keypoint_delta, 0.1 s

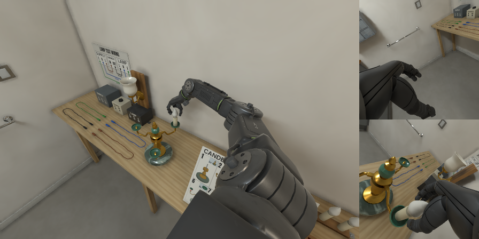R -23 531 653, 3 100 -2, -91 4 41, 40, tips 12 13 104, 20 65 105, 5 67 105, -8 33 52, -18 33 47. L -461 496 -111, 16 96 22, 80 0 -60, 65, tips 13 -1 104, 20 -78 106, 5 -78 105, -8 -34 55, -18 -33 50. Base. Head -53 41. Camera 1594, 0 66 75, 100 0 0

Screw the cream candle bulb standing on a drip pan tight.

R498499499496502520495499483t500500500i500500500m500498500r500500503l500500501 L499500501497501502504501496t500500500i500501500m500500500r500500500l500500500 B500500500
